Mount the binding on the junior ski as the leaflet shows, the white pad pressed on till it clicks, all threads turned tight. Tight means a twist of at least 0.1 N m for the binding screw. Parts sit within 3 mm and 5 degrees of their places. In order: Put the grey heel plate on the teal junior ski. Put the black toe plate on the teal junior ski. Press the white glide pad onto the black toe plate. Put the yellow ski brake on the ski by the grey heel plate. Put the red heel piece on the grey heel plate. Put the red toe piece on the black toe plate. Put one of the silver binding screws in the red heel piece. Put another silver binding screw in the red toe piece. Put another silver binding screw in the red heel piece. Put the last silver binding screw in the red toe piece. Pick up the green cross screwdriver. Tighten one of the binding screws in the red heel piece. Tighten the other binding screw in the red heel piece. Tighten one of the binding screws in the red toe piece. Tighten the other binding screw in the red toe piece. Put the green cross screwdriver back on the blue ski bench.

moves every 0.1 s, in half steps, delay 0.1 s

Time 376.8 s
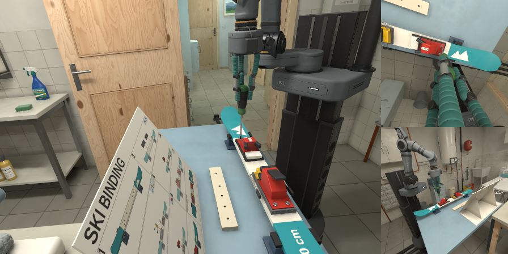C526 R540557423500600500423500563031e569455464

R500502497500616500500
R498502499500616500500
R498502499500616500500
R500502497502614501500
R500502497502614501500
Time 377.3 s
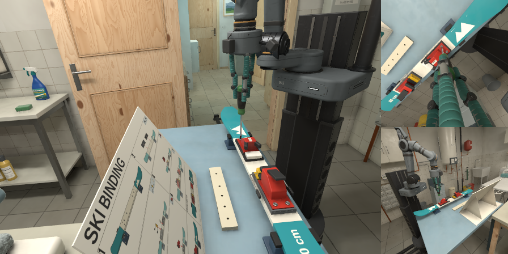C526 R539557422501600500509500600031e571455462

R498502499500614503500
R497502500499616502500e508500494
R497502500499616502500
R497502500500614500500
R498502499502614501500
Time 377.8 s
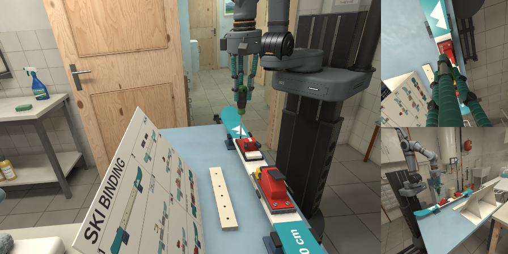C526 R539557422501600500595499530031e574454458

R500502500502614501500
R502502501500606503500
R500502500499566502500
R498502499500524500500
hold
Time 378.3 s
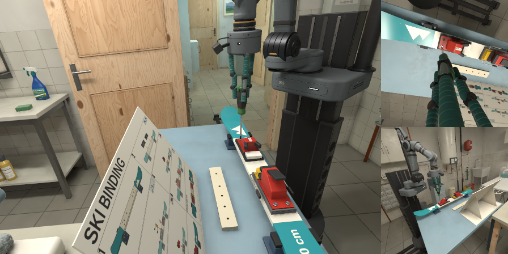C526 R539557423500600500587500451031e577454455

hold
R500498500
R500494500499492502500
R501494498499452502500
R501496498498408499500
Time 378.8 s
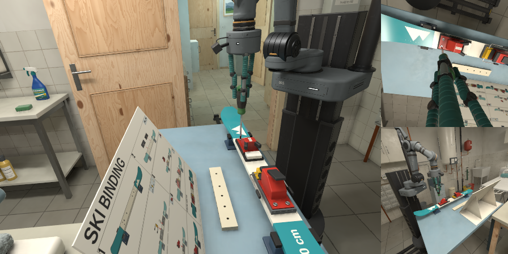C526 R539557423500600501587500451031e578454455

R500500500498388499500e479500519
R498500499498386499500
R501500498498386499500
R504498498498386499500
R504500498498386499500
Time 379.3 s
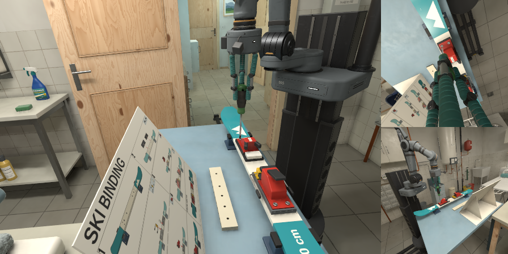C526 R539556422500600500589500545031e574454459

R502500501498388499500
R500500500498388499500
R500500500498386499500
R502500501500386497500
R503500503500386497500
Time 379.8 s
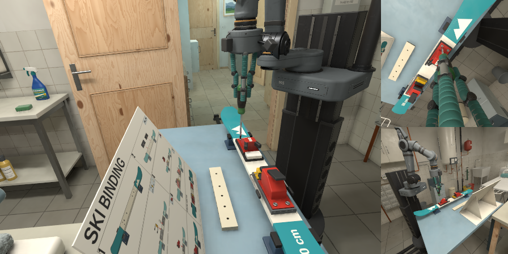C526 R539556422500600500493500600031e571454463

R502498501498386499500
R502498501498386499500
R502500504498386499500
R500500503500386500500
R499500502500386500500
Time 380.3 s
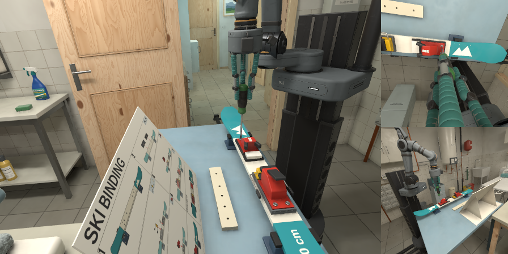C526 R540556423501600500409500542031e569455466

R499500502498388499500
R497500503498388499500
R497500503500386500500
R499500502500386500500
R498500499498392499500
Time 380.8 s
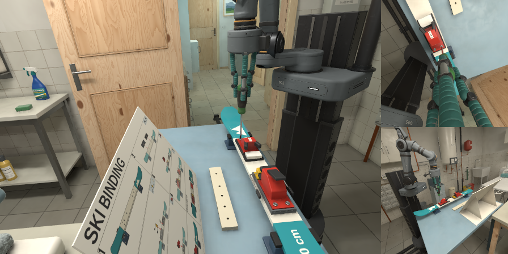C526 R539556423500600500420500441031e567455467

R497504500500432500500
R499506502500484500500
R500506500500544500500
R503504500502590501500
R501504498502612501500
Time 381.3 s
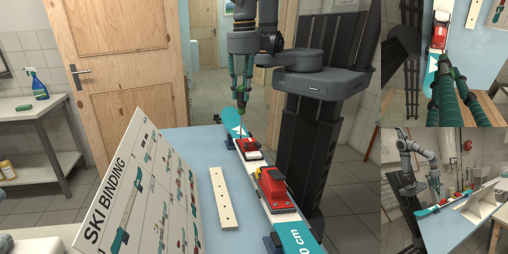C526 R539557423501600500438500422031e567455467

R501504498502616501500
R501504498500616500500
R501504498500616500500e501502498
R501504498502616501500
R500504497500616500500
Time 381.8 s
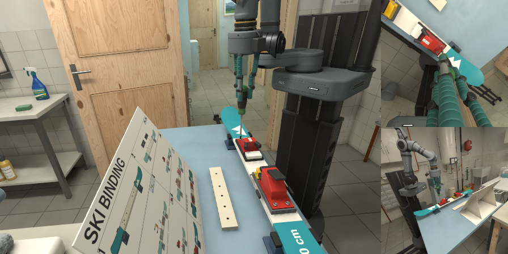C526 R540557423500600500401500515031e568455466

R500504497500616500500
R500502497502616501500
R500502497502616501500
R498502499499616502500
R498502499499616502500
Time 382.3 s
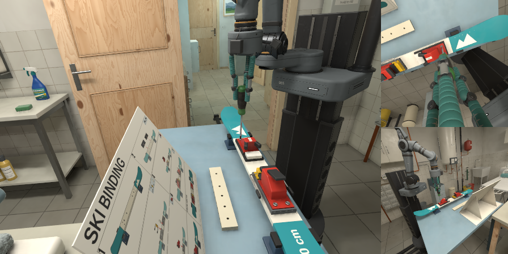C526 R539557422500600501476499597031e570455463

R498504499499616502500
R500502497502614501500
R498502499502614501500
R498502499500614500500e505498491
R497502500499614502500
